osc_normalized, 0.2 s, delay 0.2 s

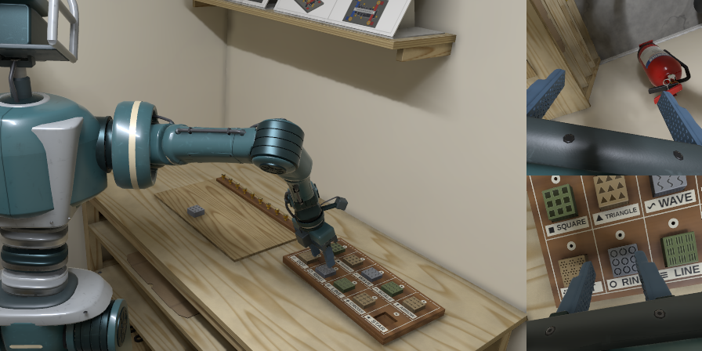R 137 -646 945, 21 -35 -92, -86 -50 0, 48. L 316 156 1373, 0 0 -100, 0 100 0, 110. Base. Camera -1032 -379 1688, 91 -8 -41, -7 -100 5

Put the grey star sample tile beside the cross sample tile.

[0.198, 0.201, 0.035, -0.001, 0.002, 0.027, 0.08, 0.000, 0.000, 0.000, 0.000, 0.000, 0.000, -1.00, 0.000, 0.000, 0.000]
